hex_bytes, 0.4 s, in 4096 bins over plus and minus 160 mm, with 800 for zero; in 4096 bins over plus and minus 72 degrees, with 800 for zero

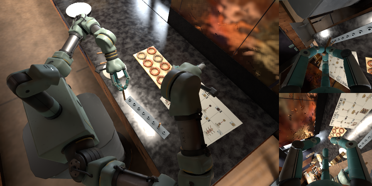R 188 460 350, 37 64 68, -74 64 -20, 33, tips 0 -25 146, 21 12 147, -21 13 147. L -83 666 412, 28 75 -60, -48 65 59, 6, tips 0 10 145, 10 -6 146, -10 -6 145. Base. Camera 1888, 1 87 50, 100 -1 0

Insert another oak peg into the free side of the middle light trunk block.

7EC804805800800800C4B800800800800800800800800800813C7445C8EA7B7660FFF8007F47FE7E28157F480D8067F3800800800
